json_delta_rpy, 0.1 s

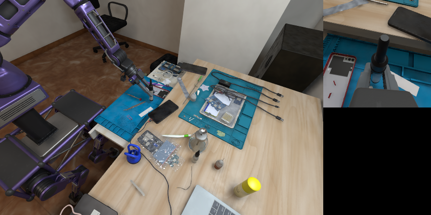R 407 -468 755, 10 -70 -71, -99 -14 0, 19. Camera -82 -803 1343, 56 31 -77, 51 -86 3

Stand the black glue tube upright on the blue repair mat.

{"arm": {"position": {"x": 0.4, "y": 0.2, "z": -8.8}, "grip": 0.12}}
